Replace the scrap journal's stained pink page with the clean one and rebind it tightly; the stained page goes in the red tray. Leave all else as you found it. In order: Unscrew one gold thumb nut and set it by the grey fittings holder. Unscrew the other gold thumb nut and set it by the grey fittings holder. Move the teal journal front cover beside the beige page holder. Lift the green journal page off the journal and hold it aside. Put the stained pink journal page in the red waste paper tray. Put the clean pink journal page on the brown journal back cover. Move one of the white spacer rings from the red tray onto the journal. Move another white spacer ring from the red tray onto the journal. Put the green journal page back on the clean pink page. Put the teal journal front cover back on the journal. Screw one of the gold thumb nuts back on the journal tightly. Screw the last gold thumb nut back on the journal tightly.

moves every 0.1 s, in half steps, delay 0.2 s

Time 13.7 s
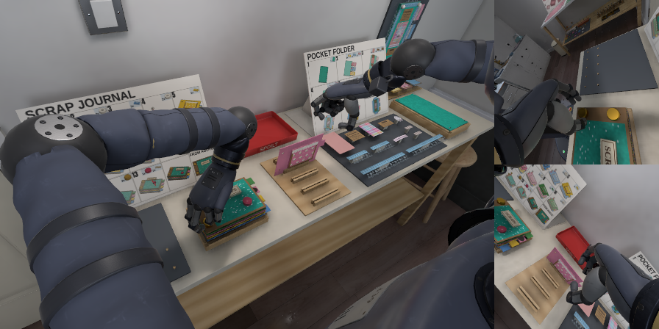C544 R559594389500600500423500564023t516520607i517574607m506544574r490540566l478539559e654537349 L484625338500600500551500586038t515479624i523427626m506427625r490460566l478461560e451551304

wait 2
L500502500
L502508498500502500500
L502510498
L502510498
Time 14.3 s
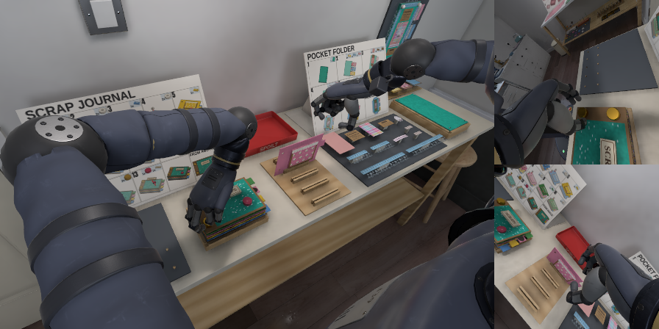C544 R559594389500600500423500564023t516520607i517574607m506544574r490540566l478539559e654537349 L485626338500600500551500586038t515479624i523427626m506427625r490460566l478461560e451552304

L500508500
L500508500
L500508500
L500508498
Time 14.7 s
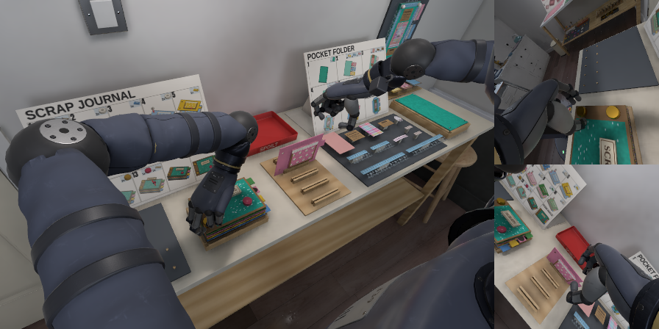C544 R559594389500600500423500564023t516520607i517574607m506544574r490540566l478539559e654537349 L485627338500600500552500586038t515479624i523427626m506427625r490460566l478461560e452553305

L500506500
L500506500
L500506500
L500506500
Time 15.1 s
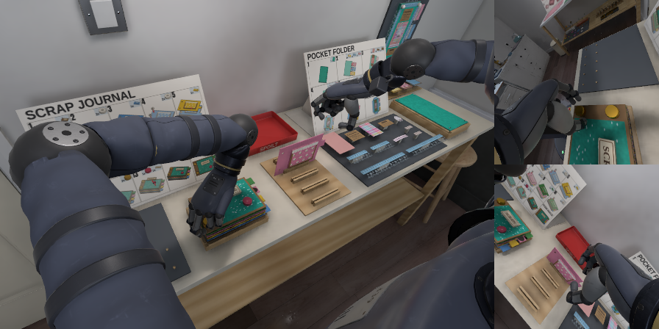C544 R559594389500600500423500564023t516520607i517574607m506544574r490540566l478539559e654537349 L485629338500600500552500586038t515479624i523427626m506427625r490460566l478461560e452554305

L500500500
hold
Lt500501500
hold
hold
